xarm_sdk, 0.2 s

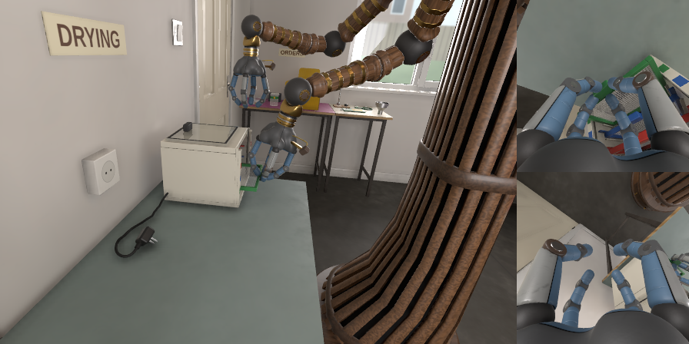R 653 -177 252, 0 0 -100, 0 100 0, 60, tips 0 -39 179, 40 0 179, 0 40 179, -40 0 179. L 501 136 76, 28 5 -96, -14 99 1, 33, tips 0 26 177, 15 0 177, 0 -26 178, -22 -1 177. Base. Camera 332 1003 450, 20 -90 -39, -97 -24 6
right.set_servo_cartesian([653.1, -177.0, 251.7, 179.9, -0.1, 180.0])
right.set_gripper_position(259)
right.move_thumb(0.0, -39.4, 179.0)
right.move_index(39.8, 0.0, 178.7)
right.move_middle(0.0, 39.8, 178.7)
right.move_ring(-39.8, 0.0, 178.7)
left.set_servo_cartesian([500.6, 135.7, 75.8, 179.5, 16.3, -171.9])
left.set_gripper_position(142)
left.move_thumb(0.0, 26.4, 177.3)
left.move_index(15.3, -0.2, 176.6)
left.move_middle(0.4, -25.8, 177.5)
left.move_ring(-21.8, -1.0, 176.5)
base.move(0.0, 0.0, 0.0)

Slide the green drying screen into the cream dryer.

right.set_servo_cartesian([652.9, -177.3, 251.8, 179.9, -0.1, 180.0])
right.set_gripper_position(260)
right.move_thumb(0.0, -39.5, 179.0)
right.move_index(40.1, 0.0, 178.8)
right.move_middle(0.0, 40.2, 178.8)
right.move_ring(-40.2, 0.0, 178.8)
left.set_servo_cartesian([507.9, 136.9, 76.1, 179.5, 16.7, -171.9])
left.set_gripper_position(77)
left.move_thumb(-1.0, -5.6, 155.4)
left.move_index(-21.0, 0.3, 149.9)
left.move_middle(6.9, 20.2, 141.5)
left.move_ring(18.1, 1.0, 144.6)
base.move(0.0, 0.1, 0.0)
